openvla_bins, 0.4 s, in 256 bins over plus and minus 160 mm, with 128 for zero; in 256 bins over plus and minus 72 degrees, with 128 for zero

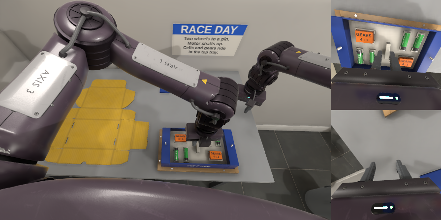R 337 -9 694, 0 54 84, -93 -32 20, 54. L 124 124 574, 1 54 84, 100 -1 0, 19. Base. Head 7 57. Camera 640, 0 -54 -84

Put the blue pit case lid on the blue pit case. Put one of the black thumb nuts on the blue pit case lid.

127 122 130 128 129 128 220 67 103 120 128 110 100 89 128 128 128 128 128
